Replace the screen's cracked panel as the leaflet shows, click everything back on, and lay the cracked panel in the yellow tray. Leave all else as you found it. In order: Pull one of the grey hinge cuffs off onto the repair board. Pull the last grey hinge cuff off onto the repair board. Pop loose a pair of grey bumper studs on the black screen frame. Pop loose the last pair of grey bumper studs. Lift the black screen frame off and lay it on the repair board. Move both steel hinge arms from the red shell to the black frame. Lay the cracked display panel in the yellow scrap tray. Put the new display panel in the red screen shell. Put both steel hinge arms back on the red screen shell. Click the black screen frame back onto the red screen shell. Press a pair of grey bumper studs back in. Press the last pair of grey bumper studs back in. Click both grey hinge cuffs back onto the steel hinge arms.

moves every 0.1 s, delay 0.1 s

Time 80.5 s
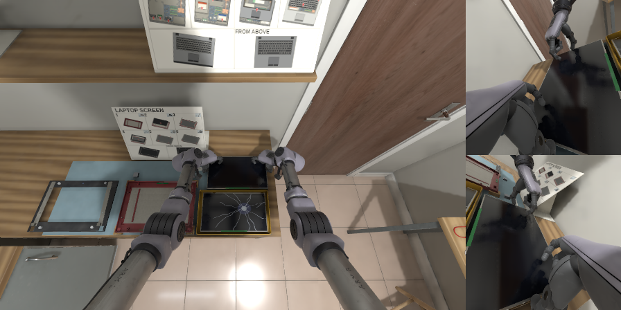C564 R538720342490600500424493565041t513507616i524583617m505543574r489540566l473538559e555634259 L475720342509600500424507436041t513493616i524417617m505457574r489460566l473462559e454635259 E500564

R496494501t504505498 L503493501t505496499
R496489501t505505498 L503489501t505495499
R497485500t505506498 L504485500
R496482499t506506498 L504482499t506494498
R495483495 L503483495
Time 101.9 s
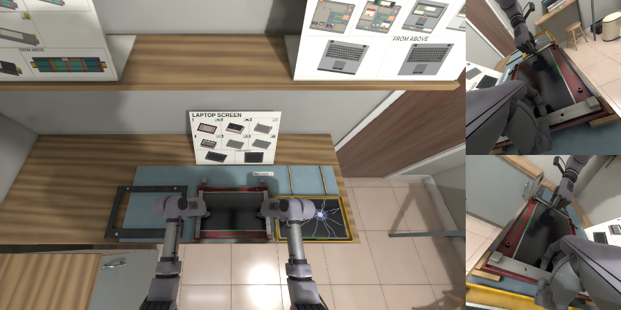C564 R541721279505600493404507525007t515529608i522558610m505545563r488542556l472540551e551653202 L462720280495600492403494477007t515471609i522443610m505455563r488457556l472460551e451653204 E500564

L500501500
hold
hold
hold
Rt501503499i500497499 Lt501497499i500502499
Rt499500500i500499500 Lt499500500i500501500
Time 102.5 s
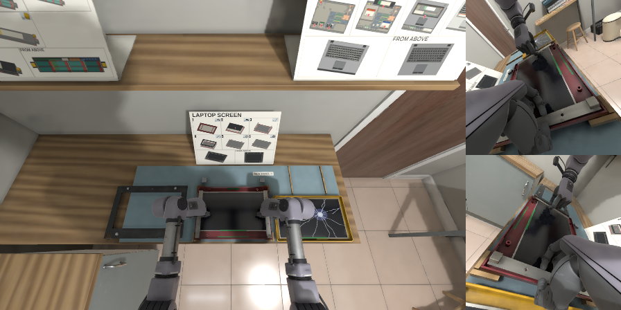C564 R541721279505600493404507525007t515529608i522558610m505545563r488542556l472540551e551653203 L462721280496600492403494477007t515471609i522443610m505455563r488457556l472460551e450653204 E500564

Rt500499500i500501500 Lt500501500i500499500
Rt500499500
Rt500498500i500503500m500500501r500500501l500500501 Lt500502500i500497500m500500501r500500501l500500501
Rt500496500i500506500m500499504r500499504l500499503 Lt500503500i500495500m500501503r500501503l500501502
Rt501497500i501506500m500500506r500498506l500498505 Lt501503500i501493500m500501507r500502506l500501504
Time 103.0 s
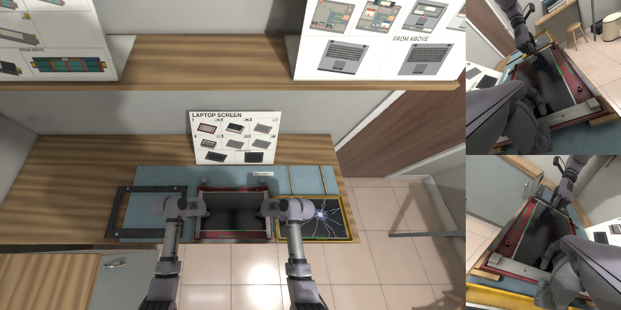C564 R541721279505600493404507525010t515528608i522560610m505545564r488542557l472539552e551653203 L462721280496600492403494477010t515473609i522441610m505455564r488457556l472460552e450653204 E500564

Rt501500500m500500506r500498506l500498505 Lt501501499m500501507r500502506l500501504
Rm500500506r500499505l500499505 Lt500499499m500500506r500501505l500501504
Rm500499505 Lm500500504r500501504l500501504
Rr500500502 Lt500498500m500500503l500501503
Lt500499500
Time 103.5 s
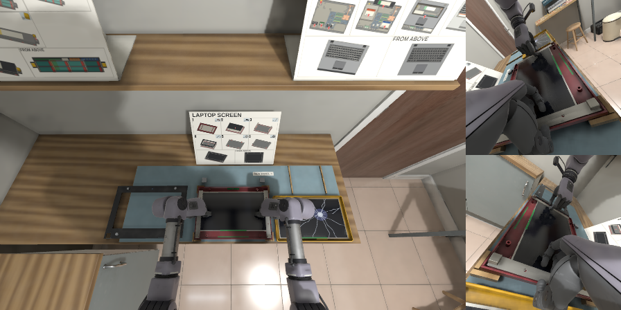C564 R541721279505600493404507525013t516527608i523565610m505544573r489540565l473537559e551653203 L462721280496600492403494477013t515474608i523435610m505457573r489460565l473462558e450653204 E500564

R500499500r500500501 L500499500r500500501
R500497500 L500497500
R500491499 L500491500
R500483499 L500483500
R500483500 L500483500
R500490501 L500491500
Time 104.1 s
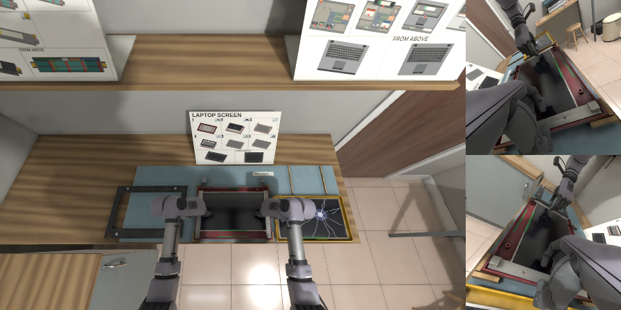C564 R541717278505600493404507525013t516527608i523565610m505543574r489540566l473537559e551653202 L462717280496600492403494477012t515473608i523435610m505457574r489460566l473462559e451653204 E500564

hold
hold
R500497505501507502500t500499500i500502500 L499497505501493498500t500502500i500498500
R501494510502514504500t500495500i501505500 L498494509502486496500t500505500i500495500
R501494512503517505500t500492501i501508500 L498494511502483495500t500508501i501492500
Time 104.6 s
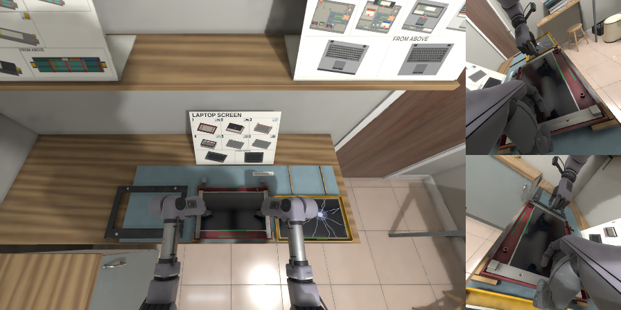C564 R541714279504600493404506529013t516527608i523566610m505543574r489540566l473537559e551653201 L462714280497600493404495473013t515473608i523434610m505457574r489460566l473462559e450653203 E500564

R501496513503517506500t500489501i501510500 L498496513503482495500t500511502i501490500
R501498514502517506500t500489505i501511505 L498497514503482496500t500511505i501489505
R501498515502517505500t500491506i501509507 L498498513502483496500t500508505i500491507
R501499515502515504500t500495505 L499499514502485496500t500505504
R500499513502511503500 L498499513502489497500t500503503i500498502
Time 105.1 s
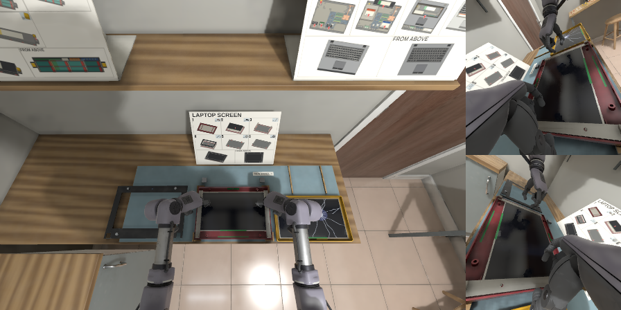C564 R541712287493600497418496557035t516512613i524581615m505543574r489540566l473537559e555653198 L461712287507600497417504445035t515487613i524419615m505457574r489460566l473462559e447653199 E500564

R500499508502506502500t500499501 L499499509501494498500
hold
hold
hold
R498502499501494501500t500504495i500496495
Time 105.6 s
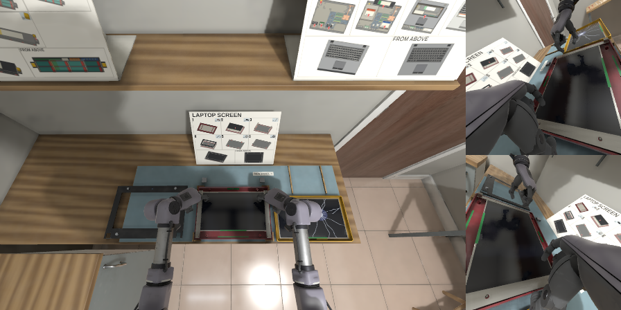C564 R541712290490599501424492565039t515510615i524583617m505543574r489540566l473537559e555653198 L461712291511599499423508436038t515490616i524417617m505457574r489460566l473462559e446653200 E500564

R496503497502488502500t500507493i499493493
R496503495502485502500t500510494i499491494
R496503495502484502500t500510497i499491497
R495504495502484502500
R496504496502485502500t500504500i500495500
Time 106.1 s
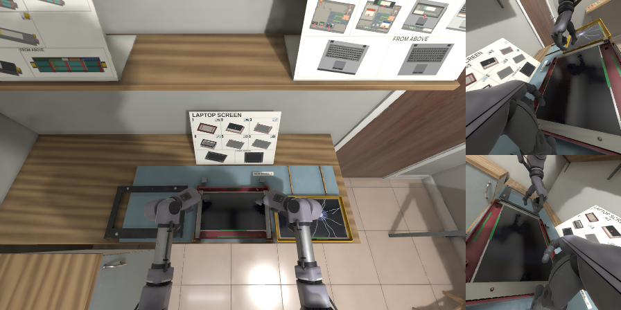C564 R539713289487599501413488548023t515520609i523573610m505543574r489540566l473537559e558653201 L461712291510599499423508436039t515490616i524417617m505457574r489460566l473462559e446653200 E500564

R496505496501485502500i500495500
R496505496501485502500t500501500
R496505497501488502500t500502500
R497506497501491502500t500503500
Rt500500499i500498500
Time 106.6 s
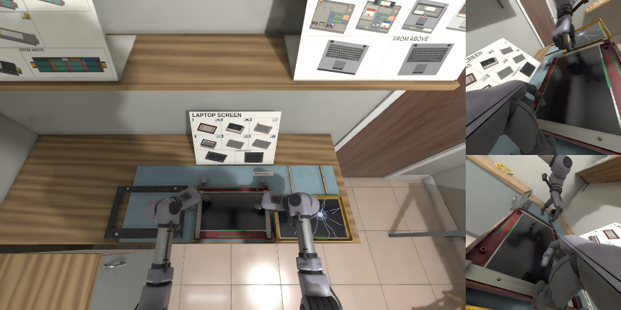C564 R537716287483599500404484524015t516525609i523566609m505543574r489540566l473537559e559653207 L461712291510599499423508436039t515490616i524417617m505457574r489460566l473462559e446653200 E500564

Rt500502499i500496499m500500498r500500498l500500498
Rt500501500i500501500m500500501r500500501l500500501
Rm500500501r500500501l500500501
Rr500500501
hold
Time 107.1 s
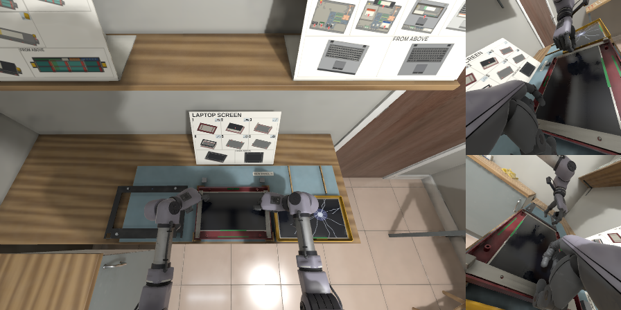C564 R536717286482598500404483520012t516527608i523565609m505543574r489540566l473537559e560653208 L461712291510599499423508436039t515490616i524417617m505457574r489460566l473462559e446653200 E500564

R500501500
R500505500
R500509500
R500509500
R500506500
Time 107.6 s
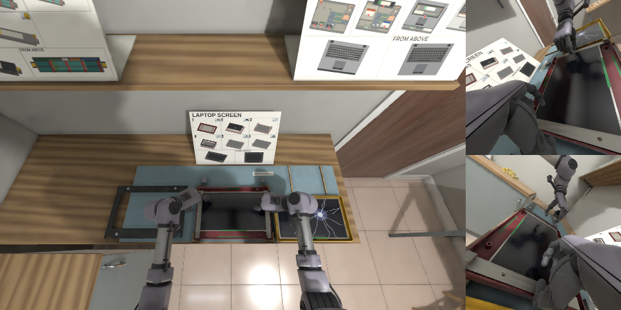C564 R536719286482598500404483520013t516527608i523566609m505543574r489540566l473537560e560653208 L461712291510599499423508436039t515490616i524417617m505457574r489460566l473462559e446653200 E500564

R500503500
hold
hold
R499500499
R498500499
hold
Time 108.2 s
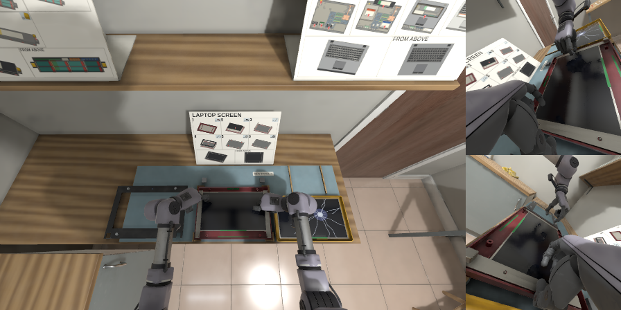C564 R536720286482598500404483520012t516527608i523566609m505543574r489540566l473537560e559653209 L461712291510599499423508436039t515490616i524417617m505457574r489460566l473462559e446653200 E500564

R498500500
R498500499
hold
hold
R500497500
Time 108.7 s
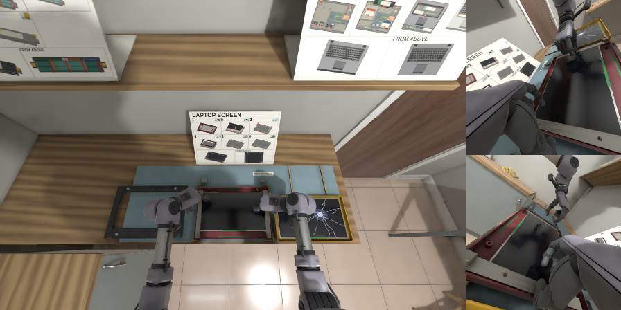C564 R535720286482598500404483520012t516527608i523566609m505543574r489540566l473537560e559653208 L461712291510599499423508436039t515490616i524417617m505457574r489460566l473462559e446653200 E500564

R500493500
R500485500
R500480500
R500485500
hold
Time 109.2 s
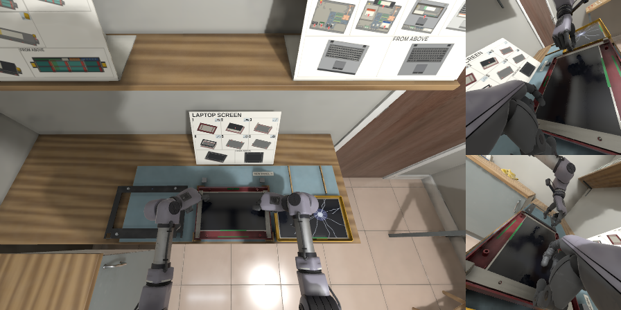C564 R535714286482598500404483520012t516527608i523566609m505543574r489540566l473537560e559653207 L461712291511599499423508436039t515490616i524417617m505457574r489460566l473462559e446653200 E500564

hold
hold
R502498502499506499500t500496500i501503500
R503496503498512498500t500492501i501507500 L500499500
R504496504498515498500t500490501i501509500 L500498499
R504498504498515498500t500490503i501510503 L500498499
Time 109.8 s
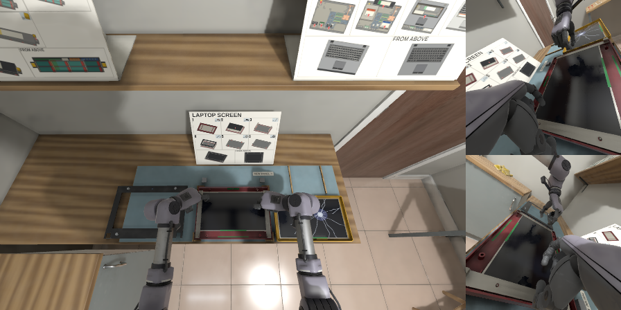C564 R536713286484599500405484528018t516524609i523569609m505543574r489540566l473537560e558653205 L461712291510599499423508436039t515490616i524417617m505457574r489460566l473462559e446653200 E500564

R506499505498515498500t500491506i501510508 L500499500501500500500
R506499505498515498500
R505500505499515497500t499496504 L500501500
R505500505499515497500 L500502500
R505500504499512498500t500499501
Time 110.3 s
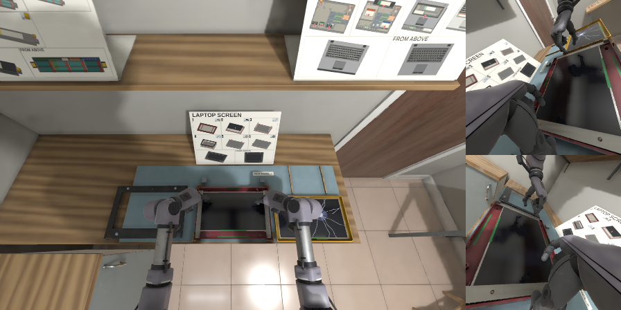C564 R539712289488599500416489553037t515511615i524583617m505543574r489540566l473537560e556653200 L461711291510599500423508436039t515490616i524417617m505457574r489460566l473462559e446653199 E500564

R505500504499509499500 L500502500
R503501503
R501501501
hold
hold
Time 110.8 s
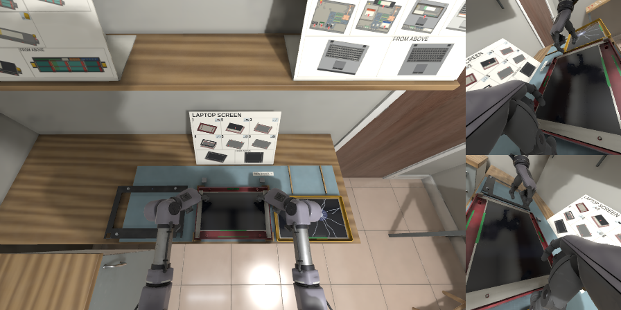C564 R541712291489599500424492564038t515510616i524583617m505543574r489540566l473537560e555653199 L461712291510599500423508436039t515490616i524417617m505457574r489460566l473462559e446653199 E500564

B500503500
B500509500
B500519500
B500529500
R498500500 B501539500
B501548500
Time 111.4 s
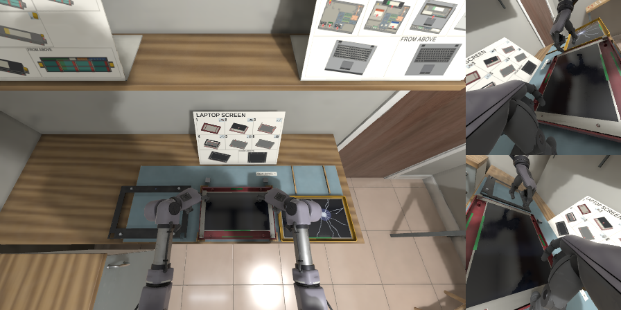C564 R541712291490599501424492564038t515510616i524583617m505543574r489540566l473537560e555653199 L461712291511599500423508436039t515490616i524417617m505457574r489460566l473462559e446653199 E500564

B501555499
B501560499
B501565499
B501569500
B500570500
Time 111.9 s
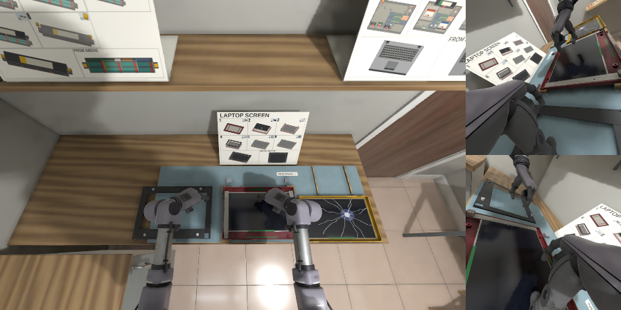C564 R541712291489599501424492564038t515510616i524583617m505543574r489540566l473537560e555653199 L461712291510599500423508436039t515490616i524417617m505457574r489460566l473462559e446653199 E500564

B500572500
B501570499
L501500500 B501567499
B501564500
B501558500
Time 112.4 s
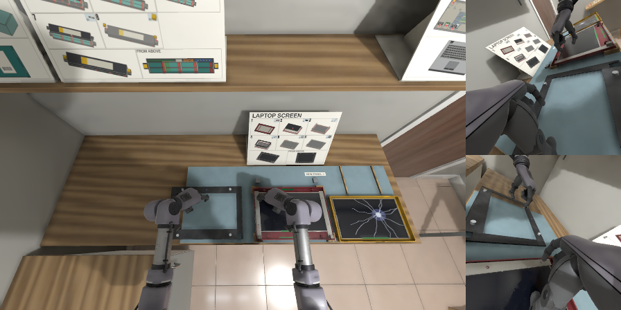C564 R541712291489599501424492564038t515510616i524583617m505543574r489540566l473537560e555653199 L461712291510599500423508436039t515490616i524417617m505457574r489460566l473462559e446653199 E500564

B501553500
B501545499
B500535500
B500525500
B500516500
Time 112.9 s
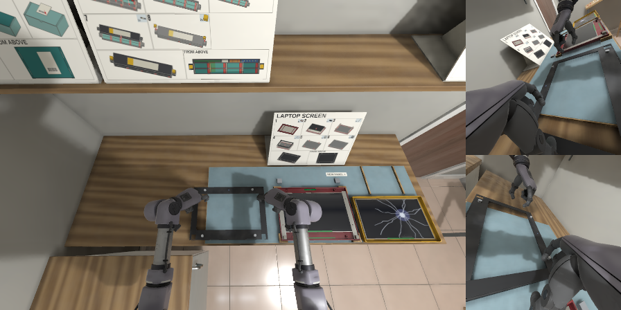C564 R541712291489599501424492564038t515510616i524583617m505543574r489540566l473537560e555653199 L461712291510599500423508436039t515490616i524417617m505457574r489460566l473462559e446653199 E500564

L502500500
hold
hold
hold
hold
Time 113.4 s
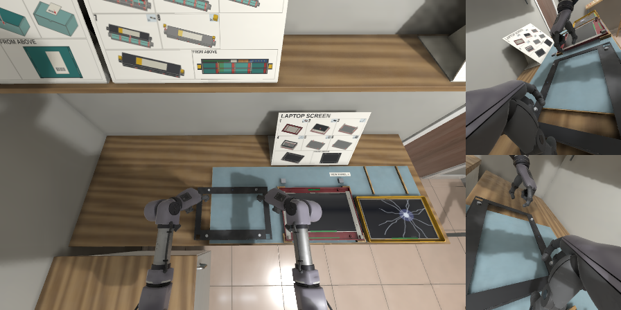C564 R541712291490599501424492564038t515510616i524583617m505543574r489540566l473537560e555653199 L461712291511599500423508436039t515490616i524417617m505457574r489460566l473462559e446653199 E500564

hold
hold
R500510500 L500510500
R499519500 L499519499
R499522500 L499522499500499500500
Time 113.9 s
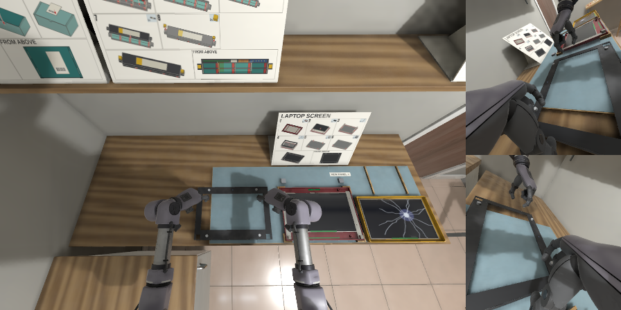C564 R541714291489599501424492564038t515510616i524583617m505543574r489540566l473537560e555653199 L461714291510599500423508436039t515490616i524417617m505457574r489460566l473462559e446653200 E500564

R499519501 L499519499
R500514500 L500514500
R500509500 L500509500
R500504500 L500505500
R499501500
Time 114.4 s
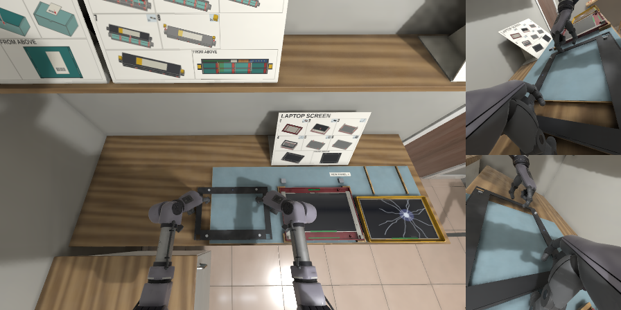C564 R541722291489599500424492564038t515510616i524583617m505543574r489540566l473537560e555653201 L461722291511599500424508436039t515490616i524417617m505457574r489460566l473462559e446653201 E500564

R498500500 L502500500
R496500500 L505500500
R495500500 L506500500
R495500500 L505500500
R495500500 L503500500
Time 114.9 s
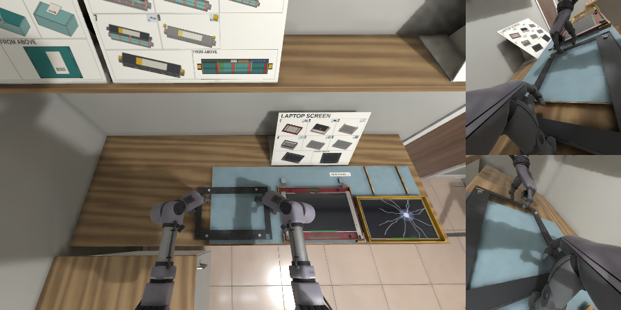C564 R539723291490599501424492564039t515510616i524583617m505543574r489540566l473537560e554653201 L463723291510599500424508436039t515490616i524417617m505457574r489460566l473462559e447653201 E500564

hold
R498500500t502502499 L501499500t501498500
R499499500t502503499
L500498499t502497499
R499498500t503503499
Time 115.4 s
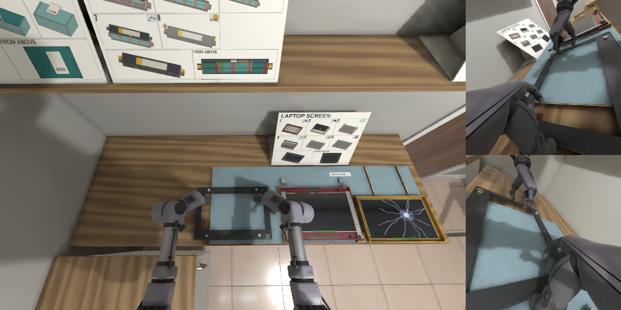C564 R538722291490599500424492564040t514508616i524583617m505543574r489540566l473537560e553653201 L463723291510599500424508436040t514492616i524417617m505457574r489460566l473462559e448653201 E500564

Rt503503499 L501498500t503497499
R498498500 L501498501
R498498500 L502497501
R498497500 Lt504497499
Rt504503499 L502498500
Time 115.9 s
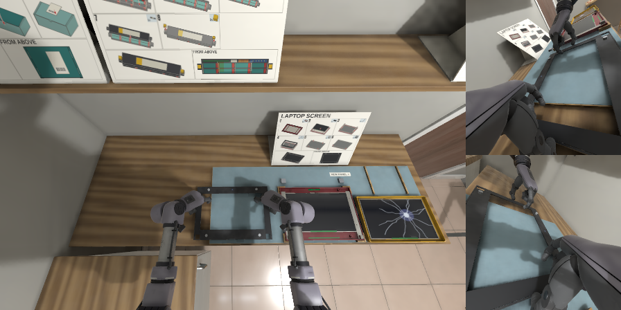C564 R539722291490599501424492564039t514509616i524583617m505543574r489540566l473537560e553653201 L463722291510599500424508436039t514491616i524417617m505457574r489460566l473462559e448653201 E500564

R498498500 L502498500
R498497500t504504499 L501496500t504496499
R498495500t504504499 L502495499
R498493499 L502493499t504496499
R498491499t504503499 L502492500
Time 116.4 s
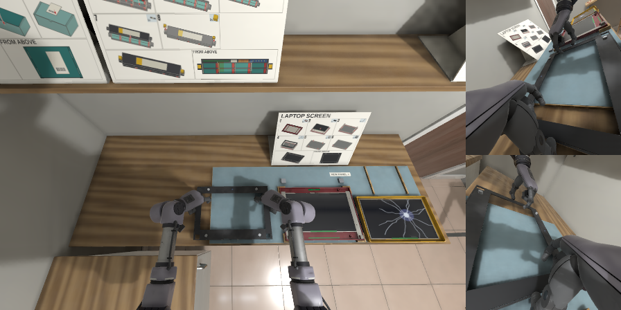C564 R539720291490599501424492564039t514510616i524583617m505543574r489540566l473537560e553653201 L463720291510600500423508436039t514491616i524417617m505457574r489460566l473462559e448653201 E500564

R498490500t505503499 L502490501t505496499
R498491500 L503490501
R498491500 L503490501
R498491500t504504499 L503491501
R497490500 L503490501t504496498
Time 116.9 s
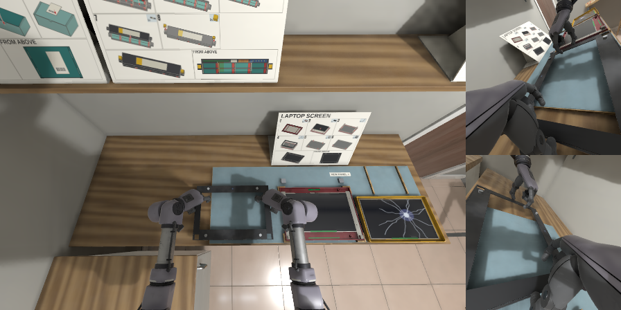C564 R539716291490600501423492564039t515509616i524583617m505543574r489540566l473537560e553653200 L463716291510600500423508436039t515491616i524417617m505457574r489460566l473462559e448653200 E500564

R497490500 L503490501
Lt504495498
hold
hold
R497499500
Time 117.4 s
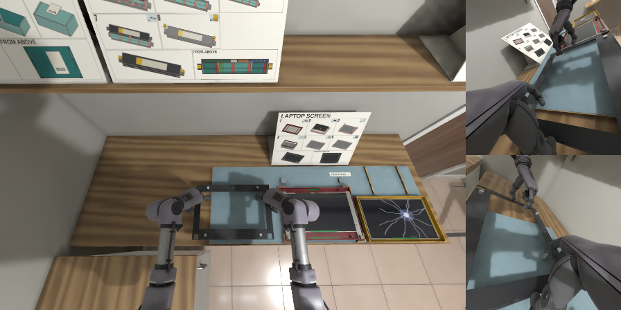C564 R539712291490600501423492564039t515509616i524583617m505543574r489540566l473537560e553653199 L463712291510600500423508436039t515490616i524417617m505457574r489460566l473462559e448652199 E500564

hold
hold
Rt504505499
Rt504505498
Lt505495499 B500496500
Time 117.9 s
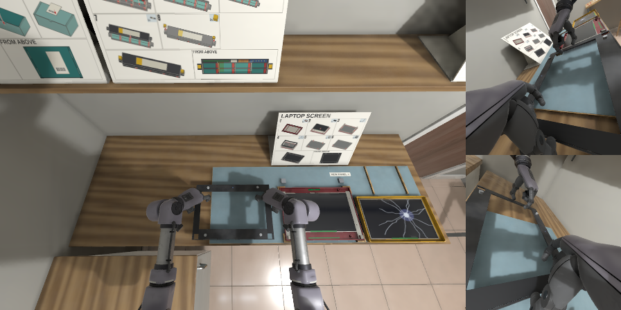C564 R539712291490600501423492564039t515509616i524583617m505543574r489540566l473537560e553653199 L463712291510600500423508436039t515490616i524417617m505457574r489460566l473462559e448652199 E500564

B500488500
Rt505505498 L504499500 B500478500
Rt505505498 B500468500
B499458500
B499450500
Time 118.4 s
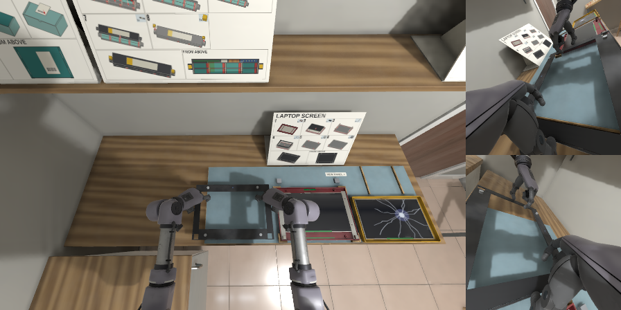C564 R539712291490600501423492564038t515510616i524583617m505543574r489540566l473537560e553653199 L463712291510600500423508436039t515491616i524417617m505457574r489460566l473462559e448652199 E500564

B499444500
B499439500
B499434501
B500430501
B500429500
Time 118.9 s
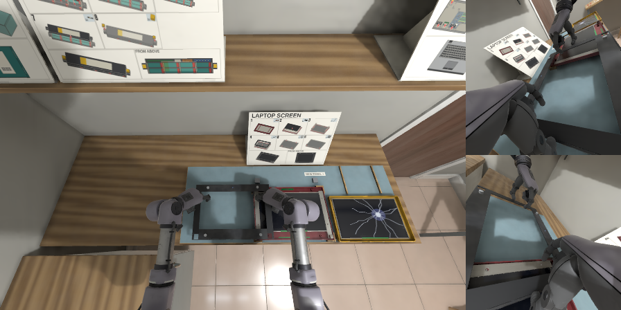C564 R539712291490600501423492564038t515510616i524583617m505543574r489540566l473537560e553653199 L462712291510600500423508436039t515491616i524417617m505457574r489460566l473462559e448652199 E500564

R496500500 Lt505494498 B499428500
Rt505505499 B499429500
B499434500
B499437500
B499443500
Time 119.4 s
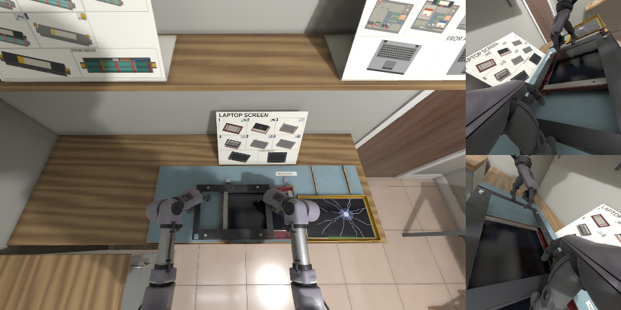C564 R539712291490600501423492564038t515510616i524583617m505543574r489540566l473537560e553653199 L463712291510600500423508436038t515490616i524417617m505457574r489460566l473462559e448652199 E500564

B500450500
Rt506505499 Lt505495499 B500458501
B500466501
B499475500
B499485500
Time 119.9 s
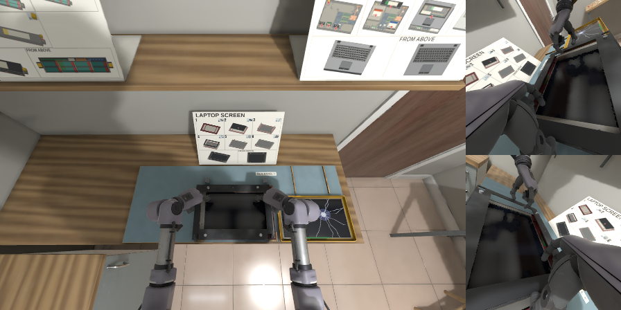C564 R539712291490600501423492564039t516509616i524583617m505543574r489540566l473537560e553653199 L463712291510600500423508436038t515490616i524417617m505457574r489460566l473462559e448653199 E500564

hold
Rt504506498
hold
hold
hold
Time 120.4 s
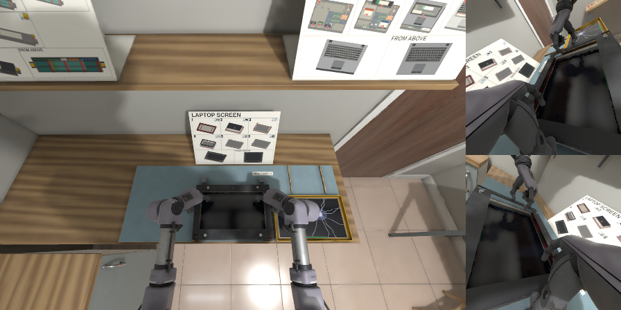C564 R539712291490600501423492564039t516510616i524583617m505543574r489540566l473537560e553653199 L463712291510600500423508436039t515490616i524417617m505457574r489460566l473462559e448653199 E500564

hold
hold
R497502500 L503503501t506494499
R496505500 L502505501
R496506501 L502506501
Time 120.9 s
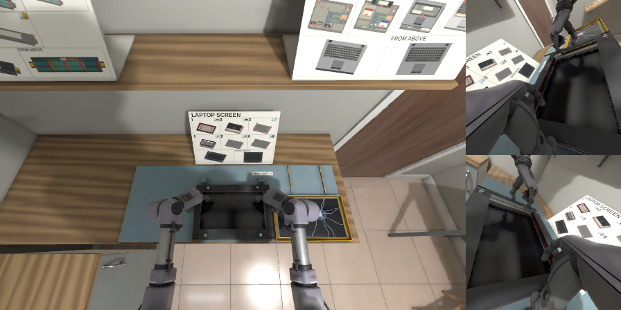C564 R539713291490600501423492564038t516510616i524583617m505543574r489540566l473537560e553653199 L463713291510600500423508436039t515491616i524417617m505457574r489460566l473462559e448653200 E500564

R496506501 L502506501501500499500
R496506501 L502507501
R496507500 L502506500
R496505500 L503504500t504493498
R497503500t504506499 L503503500
